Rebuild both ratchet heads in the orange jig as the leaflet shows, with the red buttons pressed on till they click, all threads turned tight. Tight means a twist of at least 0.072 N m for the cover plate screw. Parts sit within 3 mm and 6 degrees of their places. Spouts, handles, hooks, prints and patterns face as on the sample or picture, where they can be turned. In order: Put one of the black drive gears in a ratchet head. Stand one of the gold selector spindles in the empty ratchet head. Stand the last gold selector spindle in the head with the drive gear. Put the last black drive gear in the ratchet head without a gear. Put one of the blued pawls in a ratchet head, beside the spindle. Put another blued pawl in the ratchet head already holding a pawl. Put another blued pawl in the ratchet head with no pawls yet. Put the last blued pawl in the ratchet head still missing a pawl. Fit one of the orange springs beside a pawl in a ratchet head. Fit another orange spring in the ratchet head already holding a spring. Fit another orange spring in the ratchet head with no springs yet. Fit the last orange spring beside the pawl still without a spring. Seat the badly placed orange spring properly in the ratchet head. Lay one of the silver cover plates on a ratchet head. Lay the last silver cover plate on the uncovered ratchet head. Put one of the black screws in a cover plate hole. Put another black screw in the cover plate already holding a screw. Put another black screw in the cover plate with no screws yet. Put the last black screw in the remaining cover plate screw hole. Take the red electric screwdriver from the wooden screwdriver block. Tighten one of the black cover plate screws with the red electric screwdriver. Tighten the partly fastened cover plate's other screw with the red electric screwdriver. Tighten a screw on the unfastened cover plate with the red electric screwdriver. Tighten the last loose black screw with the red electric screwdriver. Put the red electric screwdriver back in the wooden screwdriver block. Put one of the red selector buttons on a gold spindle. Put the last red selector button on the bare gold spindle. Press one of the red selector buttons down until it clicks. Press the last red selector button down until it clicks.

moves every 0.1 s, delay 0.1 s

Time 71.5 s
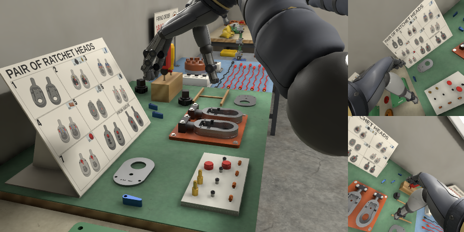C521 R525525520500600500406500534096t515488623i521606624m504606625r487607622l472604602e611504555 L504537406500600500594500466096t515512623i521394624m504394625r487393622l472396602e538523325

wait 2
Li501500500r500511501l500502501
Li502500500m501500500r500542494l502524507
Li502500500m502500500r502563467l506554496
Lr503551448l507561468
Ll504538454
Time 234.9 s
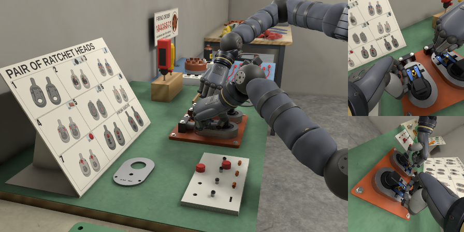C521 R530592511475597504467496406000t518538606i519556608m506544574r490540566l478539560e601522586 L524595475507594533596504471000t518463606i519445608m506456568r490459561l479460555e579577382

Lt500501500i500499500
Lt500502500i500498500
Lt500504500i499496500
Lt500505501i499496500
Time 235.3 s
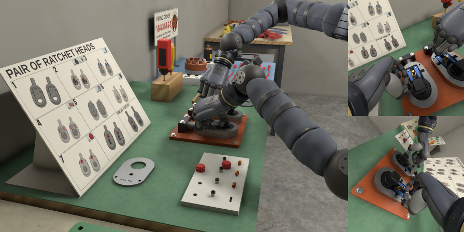C521 R530592511475597504467496406000t518538606i519556608m506544574r490540566l478539560e601522586 L524595475507594533596504471000t518465606i519443608m506456568r490459561l479460555e579577382

hold
Lt500503500
hold
hold
hold
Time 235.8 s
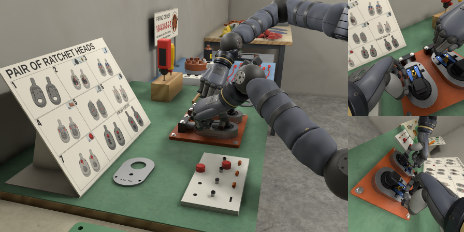C521 R530592511475597504467496406000t518538606i519556608m506544574r490540566l478539560e601522586 L524595475507594533596504471006t518469606i518440608m506456568r490459561l479460555e579577382

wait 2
L500498500
Rt500496500i499504500 L500495500
R501498497499502500500t500495500i499505500 L500493500t500499501i500498500m500500502r500500501l500500501
R501496494498504499500 L501493500500500499500t500498501r500500502l500501502
R502491486497508499500 L503496498499501496500i500499500m500500502r500500503l500501503
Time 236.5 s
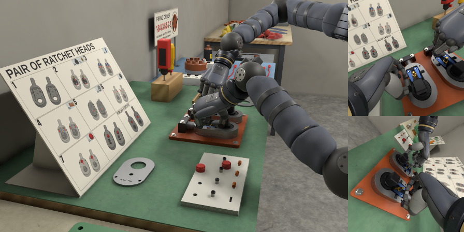C521 R530591510476597503465495407004t518534606i518561608m506544574r490540566l478539560e601522586 L524592475507594533596503471006t518468607i518439608m506456569r490459561l479460556e578576383

R502486477495512499500 L505498497498503493500m500500504r500500503
R503483470493515499500 L507500496497503492500m500501504l500500502
R504482468492517499500e487494492 L507500497498503493500t499500500r500500502l500500502
R505482467492518499500 L504502498499502495500m500500502
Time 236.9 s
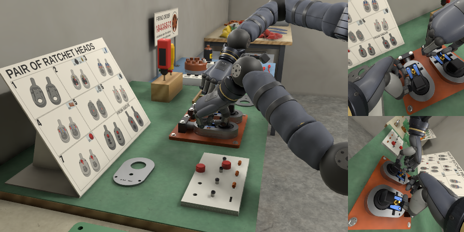C521 R531584499478597500446487417005t518533606i518561608m506544574r490540566l478539560e597519583 L527592473518594530594492467005t518467607i518439608m506457573r490459565l478461559e576574383

R505482467492518499500 L502505499
R504482468491518499500 L501507500r500500501
R503482468491518499500 L500506500
R503486468492518499500 L500498498
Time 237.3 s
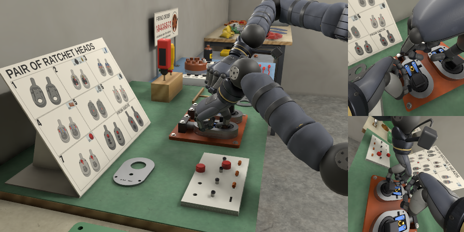C521 R533576484478597494426479436005t518533606i518561608m506544574r490540566l478539560e588520578 L528594473520593529594490466005t517467607i518439608m506456574r490459566l478461559e577575383

R504491467492518498500e469500475 L501489493499501501500e496492494
R505496467492517498500e468502472 L502483481498503502500
R504500467492517499500e467506468 L503481469496504504500
R504504467492518499500e466510462 L504480458495506505500
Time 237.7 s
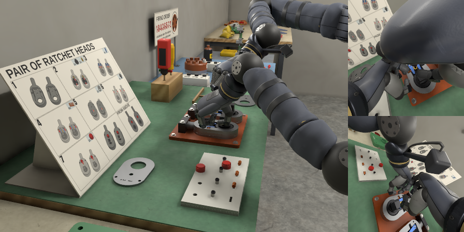C521 R534574470478597488412475460005t518533606i518561608m506544574r490540566l478539560e574521566 L528588465518595526593492463005t517467607i518439608m506456574r490459566l478461559e576571376

R505508467492518499500e467512458 L505479452494507505500
R505515467492518499500 L506478449494507505500
R504520468492518499500 L506478449494507505500
R504522468492518499500 L506478450494508505500
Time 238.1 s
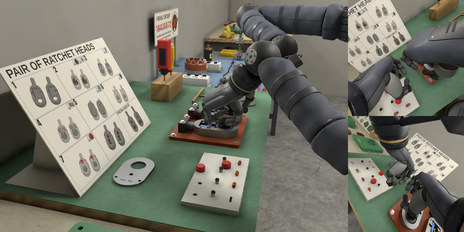C521 R536580456475595483405473488005t518533606i518561608m506544574r490540566l478539560e561529547 L530579444512598516589496455005t517467607i518439608m506456574r490459566l478461559e581565360

R505523468492517499500e482526450 L506478450494508505500
R505523468492517499500 L506478450494507505500
R504523468493517499500 L506479450494507505500
R504521470493516499500 L506480453494507505500
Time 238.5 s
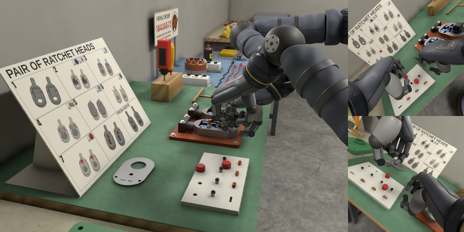C521 R538590442472593478404475515005t518533606i518561608m506544574r490540566l478539560e556541526 L533570422505600506584499445005t517467607i518439608m506456574r490459566l478461559e588558344

R504519474494514499500e500524461 L505482459495506505500
R503512483496510500500e501514473 L503487472497504503500
R502507491497505500500 L502493485498502501500
R500503497 L501498495
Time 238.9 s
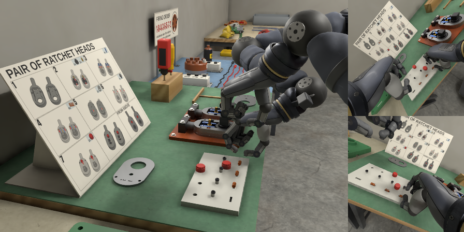C521 R539595433469592476408477532005t518533606i518561608m506544574r490540566l478539560e556549514 L534564408500600501580500440005t517467607i518439608m506456574r490459566l478461559e595553336

hold
R500499500500500500500
hold
R500500500
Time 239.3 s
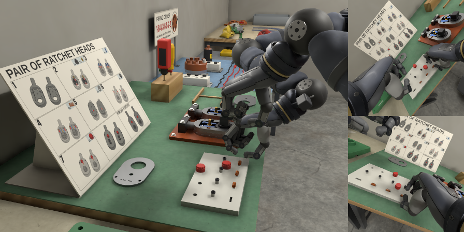C521 R539596433469592476408477532005t518533606i518561608m506544574r490540566l478539560e556549514 L534564408500600500580500440005t517467607i518439608m506456574r490459566l478461559e595553336

R499502500500498500500
R498504500500496500500
R498507499
R498510497
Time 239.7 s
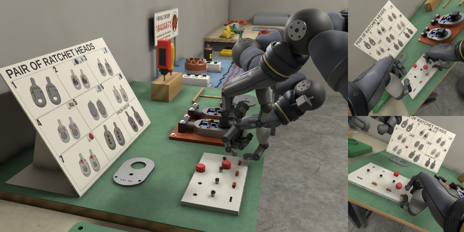C521 R538597433470592475407477529005t518533606i518561608m506544574r490540566l478539560e556549515 L534564408500600500580500440005t517467607i518439608m506456574r490459566l478461559e595553336

R499509497500499500500
R500505498
R500502500
hold
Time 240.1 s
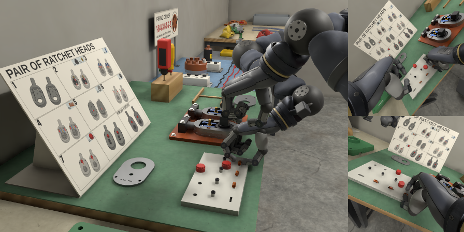C521 R538600432470592475407477528005t518533606i518561608m506544574r490540566l478539560e556551514 L534564408500600500580500440005t517467607i518439608m506456574r490459566l478461559e595553336

R500501500t500503501i501496500
Rt500504501i501495500
Ri500495500
Ri500495499
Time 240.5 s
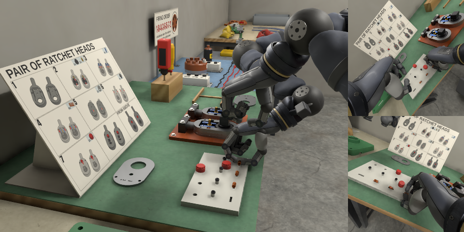C521 R538600432470592475407477528000t518537606i519557608m506544574r490540566l478539560e556551514 L534564408500600500580500440005t517467607i518439608m506456574r490459566l478461559e595553336

Rt499501500i500495500
Rt499497500i500499500
Rt500499499i501497498m500500499r500500499l501500499
Rt500501498i501497497m500500497r500500497l501500497
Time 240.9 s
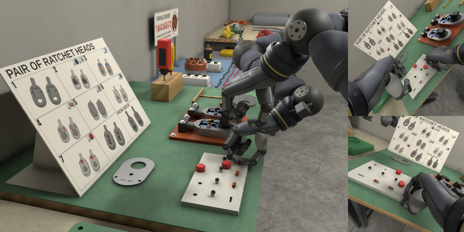C521 R538600432470592475407477528000t518536606i519555608m506544574r490540565l479539559e556551514 L534565408500600500580500440005t517467607i518439608m506456574r490459566l478461559e595553336

hold
Rt500503499i500496498m500500497r500500497l501500497
Rt500502500i500497499m500500497r500500497l500500497
Rm500500497l500501498
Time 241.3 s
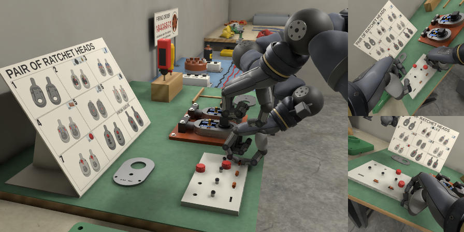C521 R538600432470592475407477528000t518536606i519554608m506544570r490540561l479539555e556551514 L534564408500600500580500440005t517467607i518439608m506456574r490459566l478461559e595553336

Rt500501500m500500497r500501498
R500498500
R500496500
R497492501
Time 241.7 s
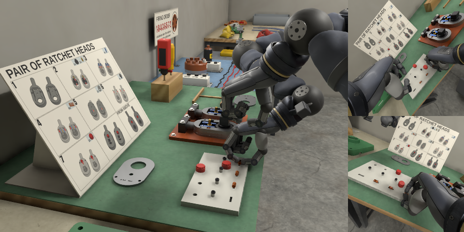C521 R538599432470592475407477528000t518535606i519554608m506544567r490541560l479540555e556551514 L534565408500600500580500440005t517467607i518439608m506456574r490459566l478461559e595553336

R493488503
R486481507e496483510
R479476513500500499500
R477476526499500498500
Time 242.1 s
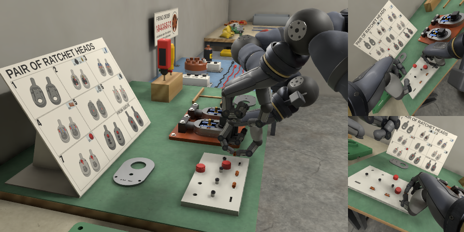C521 R531591436471592475406478528000t518535606i519554608m506544567r490541560l479540555e555545519 L534565408500600500580500440005t517467607i518439608m506456574r490459566l478461559e595553336

R478482540499500496500
R482490550498500496500t500503498i500499499m500500501e511487555
R486496554498500495500e517490558
R489499555498500495500e522490556
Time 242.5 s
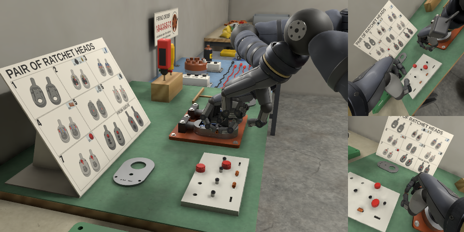C521 R524587455476593473405484528000t518536606i519554608m506544568r490541560l479540555e560540541 L534564408500600500580500440005t517467607i518439608m506456574r490459566l478461559e595553336

R489500554498500495500
R489500554498500495500
R490500553498500495500
R494502546498500495500e530494537
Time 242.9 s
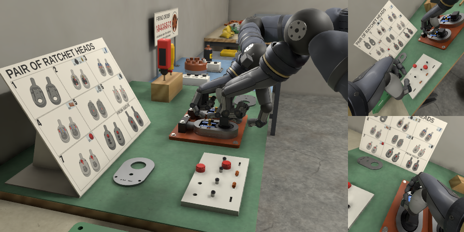C521 R520587480484594469404493529000t518536605i519555608m506544568r490541560l479540555e572537563 L534564408500600500580500440005t517467607i518439608m506456574r490459566l478461559e595553336

R501505536498501496500e525494528
R512509518
R521512503500500499500
R518512497
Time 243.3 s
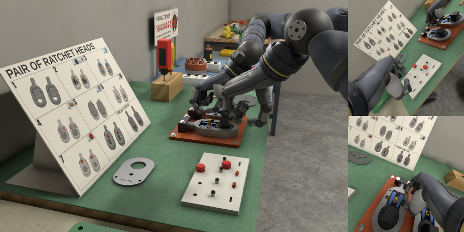C521 R525590487487594468404496529000t518536605i519555608m506544568r490541560l479540555e580536572 L534564408500600500580500440005t517467607i518439608m506456574r490459566l478461559e595553336

R510509497
R504505498
hold
hold
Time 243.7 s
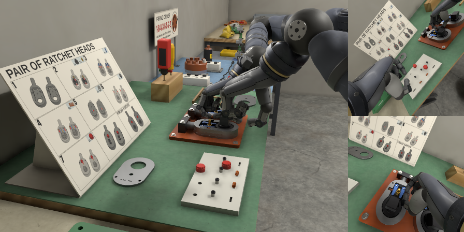C521 R527593486487594468404497529000t518536605i519555608m506544568r490541560l479540555e580538571 L534564408500600500580500440005t517467607i518439608m506456574r490459566l478461559e595553336

hold
R500500501
R500501501
R500503501
R500505501
hold
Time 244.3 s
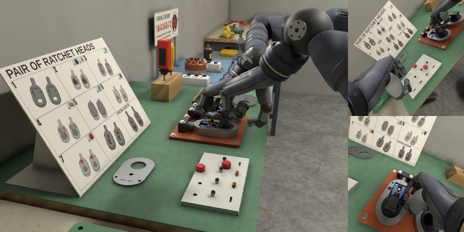C521 R527594486487594468404497529000t518536605i519555608m506544568r490541560l479540555e581539572 L534564408500600500580500440005t517467607i518439608m506456574r490459566l478461559e595553336

R500502501
hold
R501501501
hold
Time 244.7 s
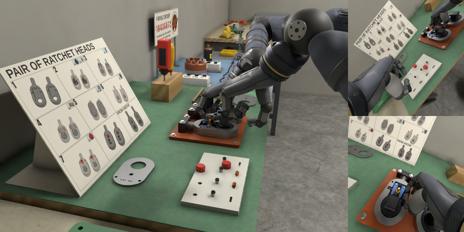C521 R527595487487594468404497529000t518536605i519555608m506544568r490541560l479540555e581539572 L534564408500600500580500440005t517467607i518439608m506456574r490459566l478461559e595553336

hold
hold
Rt500501500i500499500 L500502500501500500500
Rt500500501i500499500 L500506502502499500500
Rt500498500i500502500 L500515505505497501500
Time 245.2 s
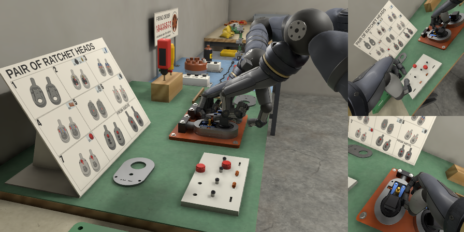C521 R527595487487594468404497529000t518536606i519555608m506544568r490541560l479540555e581539572 L534565408500600501580500440005t517467607i518439608m506456574r490459566l478461559e596554336

Rt500497500i500503500 L501524508509494501500
Rt500496500i499505500 L501532509512492501500
R500499500t500499500i499505500m500500502r500500502l500500502 L501536511514491502500
R500497500m500499503r500500503l500500503 L501539512514491502500
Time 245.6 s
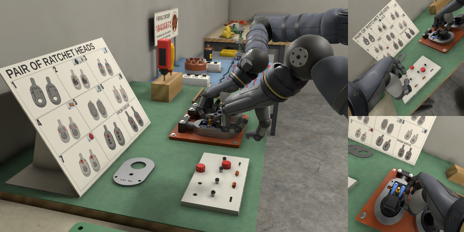C521 R527595487487594468404497529003t518533606i518558608m506544568r490541560l479540555e581539572 L534576412498599515585509449005t517467607i518439608m506456574r490459566l478461559e604563335

R500495500m500499504r499500503 L502538512514491502500
R500494500t500500501 L502535511512491502500
R501494500m500500502r500500502l500500502 L502529509510493501500
R503496500499499497500m500501502r500500502 L501519506507496501500
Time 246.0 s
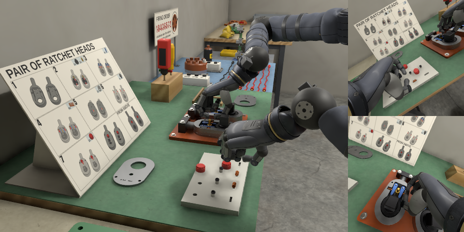C521 R527592487487594468404497529004t518533606i518561608m506543572r490541564l478540558e581538572 L535593418492594535591521464005t517467607i518439608m506456574r490459566l478461559e614572336

R506498499498497493500r500500502 L500510503504497501500
R507499499498497491500
R507500499498497492500l501499501
R505503499498498495500 L500500500
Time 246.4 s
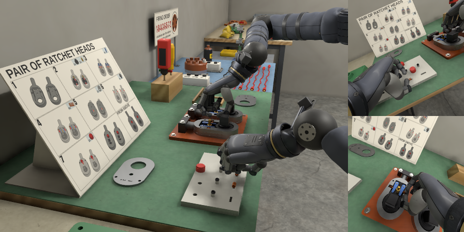C521 R531592486499594465404508525004t518533607i518561608m506544574r490541566l478539559e582536573 L535595419491592538592523467005t517467607i518439608m506456574r490459566l478461559e616574336

R502505500e501499501
R500507500e499499499
R500506500
R500497501
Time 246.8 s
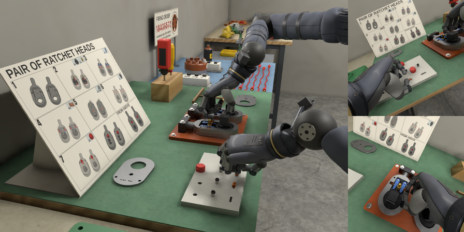C521 R531594486501593464404510525004t518533607i518561608m506544574r490540566l479539560e582536573 L535596419491592538592523467005t517467607i518439608m506456574r490459566l478461559e616575336

R500487503501499500500
R499476510504497501500
R498469517506495501500
R497462523508493501500
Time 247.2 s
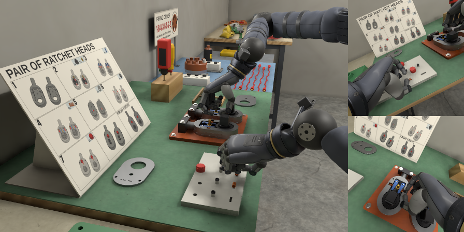C521 R531585491501595469403508521004t518533607i518561608m506544574r490540566l479539560e585532576 L535596419491592538592523467005t517467607i518439608m506456574r490459566l478461559e616575336

R496458528510491502500
R496456529510491502500
R496456529510491502500e516480509
R496457529510491501500e515480508
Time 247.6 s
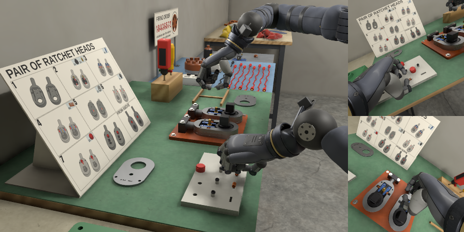C521 R529570502501598481401503511004t518533607i518561608m506544574r490540566l479539560e592523581 L535596419491592538592523467005t517467607i518439608m506456574r490459566l478461559e616575336

R496457529510491501500
R496460527510492502500
R497465524509493502500
R498476516506495501500
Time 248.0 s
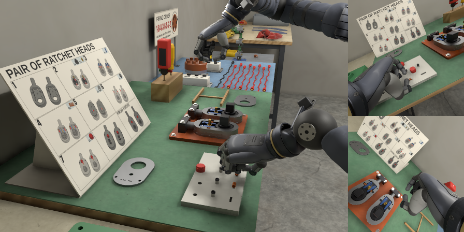C521 R528552514500600496400500499004t518533607i518561608m506544574r490540566l479539560e597518583 L535596419491592538592523467005t517467607i518439608m506456574r490459566l478461559e616574336

R499488508
R499496503501499500500
hold
R500499500
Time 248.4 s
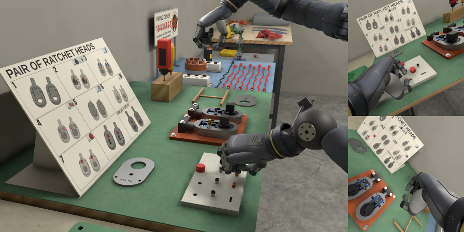C521 R527547518500600500400500495004t518533607i518561608m506544574r490540566l479539560e597518584 L535596419491592538592523467005t517467607i518439608m506456574r490459566l478461559e616574336

hold
hold
hold
L500501501500498500500
L500504501500496500500
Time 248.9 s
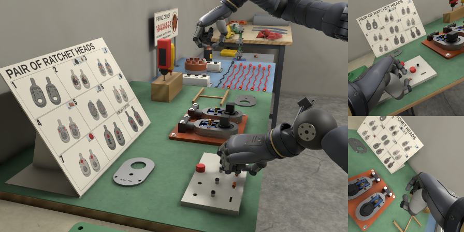C521 R527547518500600500400500495004t518533607i518561608m506544574r490540566l479539560e597517584 L535596419491592538592523468005t517467607i518439608m506456574r490459566l478461559e616575336

L501508502500496500500
L502510503
L501509503
L500506502
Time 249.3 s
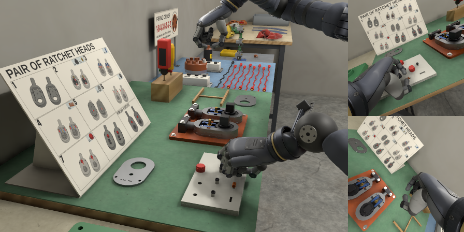C521 R527547518500600500400500495004t518533607i518561608m506544574r490540566l479539560e597517584 L535599420489592537593522472005t517467607i518439608m506456574r490459566l478461559e617577338

hold
hold
Lt500497500i500504500
Lt500496501i500505500
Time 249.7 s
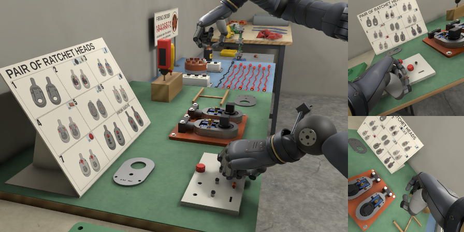C521 R527547518500600500400500495004t518533607i518561608m506544574r490540566l479539560e597517584 L535600421489592537593523472003t517466606i518440608m506456574r490459566l478461559e617578338

Li501505500
Li501505500
Lt500499500i501505499
Lt500503499i500502498
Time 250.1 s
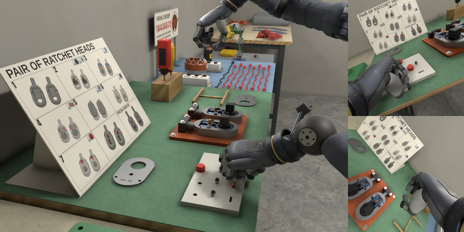C521 R527547518500600500400500495004t518533607i518561608m506544574r490540566l479539560e597517584 L535600421489592537593523472000t518463607i519444609m506456574r490459566l478461559e617578338

Lt500500498i500504497m500500497r500500498l501500498
Lr500500497
Lt500497499m500500497l501500497
Lm500500497r500500497
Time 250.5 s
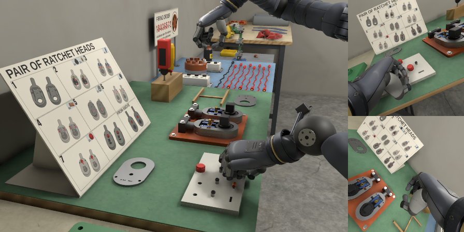C521 R527547518500600500400500495004t518533607i518561608m506544574r490540566l479539560e597517584 L535600421489592537593522472000t518464605i519445608m507456571r491459564l479461557e617578338

Lt500499500i500502499m500500497r499500497l500500498
Lm500500497l500499498
Lr500499498
L500499500r500499499
L500497500
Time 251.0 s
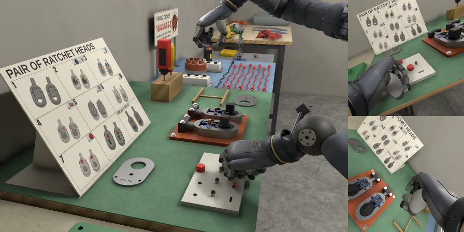C521 R527547518500600500400500495004t518533607i518561608m506544574r490540566l479539560e597517584 L535600421489592537593522472000t518464606i519445608m507456568r490459560l479460555e617578338

L500493503
L500487508500500499500
L499480521
L498473533500500498500
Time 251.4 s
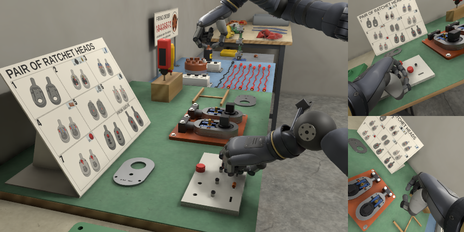C521 R527547518500600500400500495004t518533607i518561608m506544574r490540566l479539560e597517584 L535596423490592537593522472000t518464606i519445608m507456568r490459560l479460555e613578341

L498468539499500497500
L498466541499500497500e455498532
L498467543499500497500e455494536
L498471545499500497500e457493540
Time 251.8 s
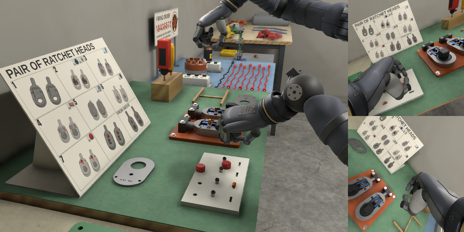C521 R527547518500600500400500495004t518533607i518561608m506544574r490540566l479539560e597518584 L534581442494593536594517471000t518464606i519445608m507456568r490459560l479460555e595578355

L498479548500500497500
L498487550500500497500
R500500500 L498495552499500497500
L498503552499500497500
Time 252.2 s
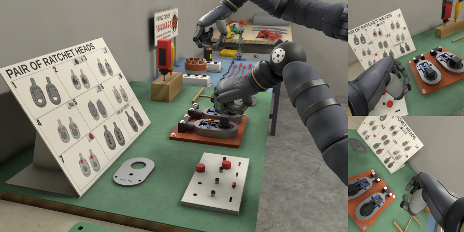C521 R527547518500600500400500495004t518533607i518561608m506544574r490540566l479539560e597518584 L533574461498593536595513471000t518464606i519445608m507456568r490459560l479460555e580576375

L498512550499500497500
L498519549500500497500
L498524547500500497500
L499527545500500497500t500497499
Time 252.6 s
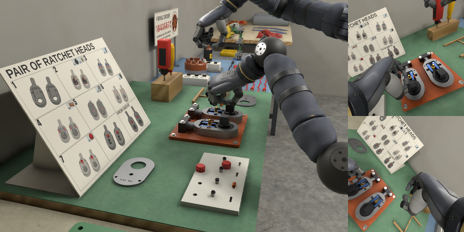C521 R527547518500600500400500495004t518533607i518561608m506544574r490540566l479539560e597518584 L533580483503594534595508471000t518464606i519445608m507456568r490459560l479460555e577577393

L499526542500500498500i500502499e496495528
L499523537500500498500t500496498i500503499m500500499r500499499l500500499e489484518
L498516524m500499498r500499498e490485509
L499510511l500499498e494492504
